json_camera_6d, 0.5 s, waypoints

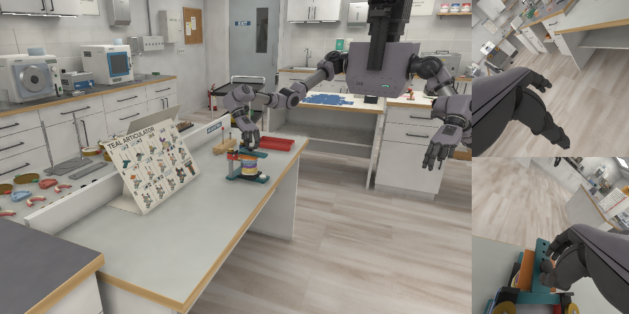R 69 -53 1442, 2 93 36, 66 26 -70, 35, tips 15 22 124, 23 71 126, 5 72 125, -11 40 66, -27 38 59. L 710 18 1132, 0 93 37, 75 -24 61, 96, tips 15 10 124, 26 -103 125, 5 -104 125, -11 -40 66, -27 -37 59. Base. Camera 650, 0 -93 -37
{"right": {"position": [0.069, -0.053, 1.442], "rotation": [0.749, -0.250, 0.613, 0.662, 0.261, -0.702], "gripper": 0.035, "thumb": [0.015, 0.022, 0.124], "index": [0.023, 0.071, 0.126], "middle": [0.005, 0.072, 0.125], "ring": [-0.011, 0.040, 0.066], "little": [-0.027, 0.038, 0.059]}, "left": {"position": [0.710, 0.018, 1.132], "rotation": [-0.656, -0.281, 0.701, 0.755, -0.239, 0.611], "gripper": 0.096, "thumb": [0.015, 0.010, 0.124], "index": [0.026, -0.103, 0.125], "middle": [0.005, -0.104, 0.125], "ring": [-0.011, -0.040, 0.066], "little": [-0.027, -0.037, 0.059]}, "base": [0.000, 0.000, 0.000]}

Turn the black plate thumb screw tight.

{"right": {"position": [0.069, -0.045, 1.445], "rotation": [0.750, -0.249, 0.613, 0.661, 0.262, -0.703], "gripper": 0.031, "thumb": [0.015, 0.023, 0.124], "index": [0.023, 0.068, 0.125], "middle": [0.005, 0.069, 0.125], "ring": [-0.011, 0.039, 0.066], "little": [-0.027, 0.038, 0.060]}, "left": {"position": [0.710, 0.018, 1.132], "rotation": [-0.656, -0.281, 0.701, 0.755, -0.239, 0.611], "gripper": 0.096, "thumb": [0.015, 0.010, 0.124], "index": [0.026, -0.103, 0.125], "middle": [0.005, -0.105, 0.125], "ring": [-0.011, -0.040, 0.066], "little": [-0.027, -0.038, 0.059]}, "base": [0.000, 0.000, 0.000]}
